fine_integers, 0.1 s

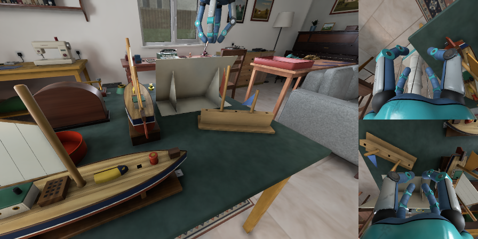R 492 -325 333, -3 3 -100, 78 62 -1, 25, tips 0 -19 123, 20 0 123, 0 19 123, -19 0 123. L 322 330 146, 0 0 -100, 100 8 0, 53, tips 0 33 123, 33 0 123, 0 -34 123, -33 0 123. Base. Head -28 32. Camera 156 -42 337, 75 -40 -53, -47 -88 0
49249,-32515,33308,-13516,-27893,-192,2519,0,-1937,12272,1958,0,12304,0,1922,12299,-1889,0,12314,32153,33008,14614,21262,23076,33,5339,0,3313,12291,3298,0,12277,0,-3366,12347,-3333,0,12316,0,0,0,-4874,5584

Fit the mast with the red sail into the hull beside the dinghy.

50216,-36235,32558,-15655,-26756,-102,2511,0,-1947,12271,1970,0,12300,0,1933,12296,-1880,0,12307,32132,33006,14612,21265,23077,32,5326,0,3311,12295,3288,0,12272,0,-3357,12353,-3301,0,12287,23,0,0,-4868,5586
